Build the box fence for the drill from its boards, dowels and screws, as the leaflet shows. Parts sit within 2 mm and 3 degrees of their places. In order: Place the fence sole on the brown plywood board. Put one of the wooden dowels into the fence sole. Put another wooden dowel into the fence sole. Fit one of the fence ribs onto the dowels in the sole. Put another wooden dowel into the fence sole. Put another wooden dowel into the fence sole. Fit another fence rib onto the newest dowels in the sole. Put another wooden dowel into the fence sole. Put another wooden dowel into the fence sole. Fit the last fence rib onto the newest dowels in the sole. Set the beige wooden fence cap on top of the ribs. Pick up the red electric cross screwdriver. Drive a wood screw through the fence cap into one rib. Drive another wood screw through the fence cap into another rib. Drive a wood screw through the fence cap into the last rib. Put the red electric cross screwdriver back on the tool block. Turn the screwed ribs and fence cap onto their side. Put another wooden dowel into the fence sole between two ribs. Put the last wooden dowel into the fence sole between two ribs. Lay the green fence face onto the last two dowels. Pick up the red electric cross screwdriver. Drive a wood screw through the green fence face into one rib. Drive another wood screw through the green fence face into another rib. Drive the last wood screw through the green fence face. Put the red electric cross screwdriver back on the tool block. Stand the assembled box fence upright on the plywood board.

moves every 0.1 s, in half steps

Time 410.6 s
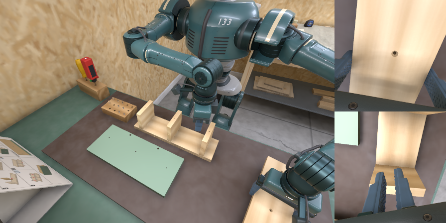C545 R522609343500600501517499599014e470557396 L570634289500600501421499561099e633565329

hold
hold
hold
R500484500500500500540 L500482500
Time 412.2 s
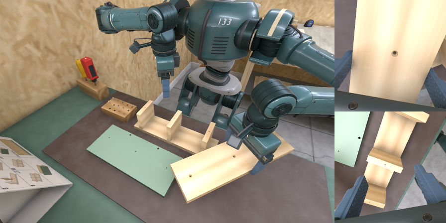C545 R491583366500600500488500599070e441542420 L546607316501600501466499594099e620562323

R402500572501474498500e438498601 L419498587500550503500
R402500572501474498500 L420498585500552503500
R401500573502474501500 L419496587502552501500
R402500572502476501500 L420496585500550500500
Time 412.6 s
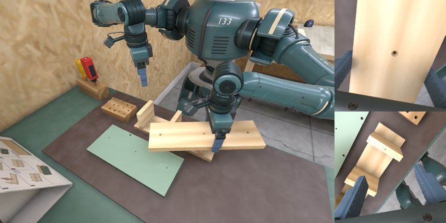C545 R473582379501600500471500596070e429543442 L531607332500600501499499600099e602564318

R402500572500476500500 L419496587499552502500
R402498572501474498500 L420498585500552503500
R402498572500474500500 L424500583502548501500
R400498571500474500500 L442514562502536501500
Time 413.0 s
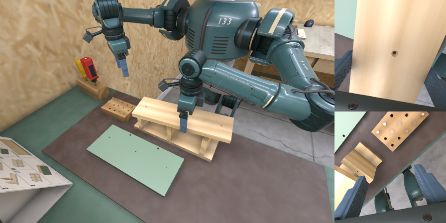C545 R449582396501600500452500588070e425547464 L512607352501600501540499592099e578566319

R402498572502474501500 L464526538502522501500
R403498570502474501500 L485522516502510501500
R403498570500474500500
R402498572500474500500
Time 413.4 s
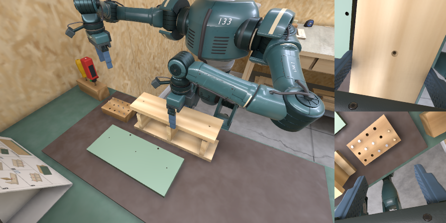C545 R428582412501600500436500577070e426550483 L507611358501600502550498587099e572568320

R402500572500474500500
R403500570500474500500
R404498569500474500500
R412498565502478501500
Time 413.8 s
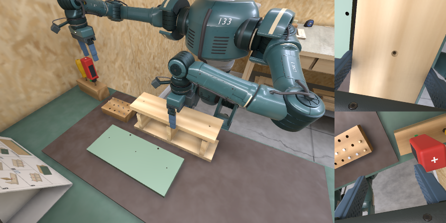C545 R407582427501600500423501564070e429552493 L507611358501600502550498587099e572568320

R428500554502480501500
R448500536500486503500
R467500521499492502500
R486498509
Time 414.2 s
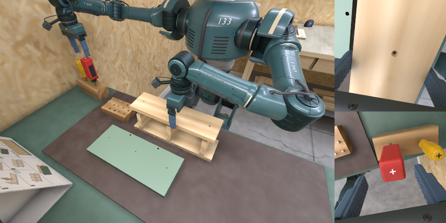C545 R395582436501600500417501555070e430552496 L507611358501600502550498587099e572568320

hold
R500500500502500501500
hold
hold
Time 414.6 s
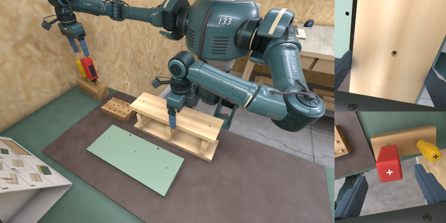C545 R395582436501600501416500555070e430552496 L507611357501600502550498587099e572568320

hold
R501498498
L502496501
R501498498
L500496500
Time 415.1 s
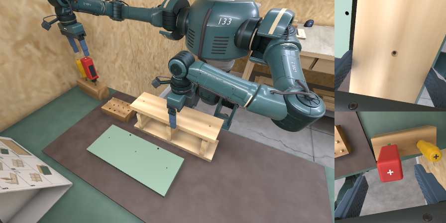C545 R395581436501600501416500555070e430552496 L507611358501600502550498587099e572568320

hold
hold
R502502501 L500498500
R503506502499502502500 L501500498
R502512504499504502500 L503502500
